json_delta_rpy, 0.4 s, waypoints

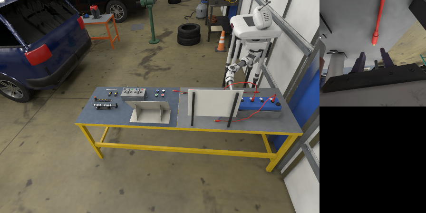R 882 -401 65, 19 -54 -82, 93 36 -1, 43. Base. Camera 2075 -694 1356, -70 -16 -69, -13 99 -10

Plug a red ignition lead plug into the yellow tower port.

{"arm": {"position": {"x": 13.6, "y": 3.8, "z": -48.8}, "rotation": {"roll": 0.3, "pitch": 0.3, "yaw": 0.5}}}
